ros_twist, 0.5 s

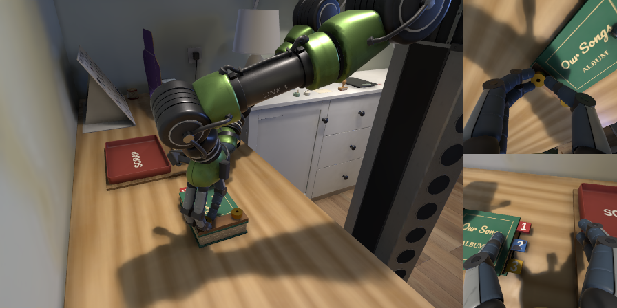R 544 39 52, 76 34 -56, 46 -88 9, 119, tips 0 -69 146, 12 68 147, -12 68 147. L 518 224 60, 4 7 -100, -64 -76 -8, 13, tips 0 15 144, 12 -17 146, -12 -14 145. Base. Camera 543 636 423, -15 -87 -47, -99 16 2

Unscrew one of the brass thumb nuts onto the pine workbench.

right_twist: {linear: {x: 0.000, y: 0.000, z: 0.000}, angular: {x: 0.00, y: 0.00, z: 0.00}}
right_gripper: {position: 0.116}
right_thumb: {thumb_x: 0.000, thumb_y: 0.001, thumb_z: -0.002}
right_index: {index_x: 0.000, index_y: 0.000, index_z: 0.000}
right_middle: {middle_x: 0.000, middle_y: 0.000, middle_z: 0.000}
left_twist: {linear: {x: 0.004, y: 0.001, z: 0.000}, angular: {x: 0.01, y: 0.01, z: 1.99}}
left_gripper: {position: 0.000}
left_thumb: {thumb_x: 0.000, thumb_y: 0.000, thumb_z: 0.000}
left_index: {index_x: 0.000, index_y: 0.000, index_z: 0.000}
left_middle: {middle_x: 0.000, middle_y: 0.000, middle_z: 0.000}
cmd_vel: {linear: {x: 0.000, y: 0.000}, angular: {z: 0.000}}
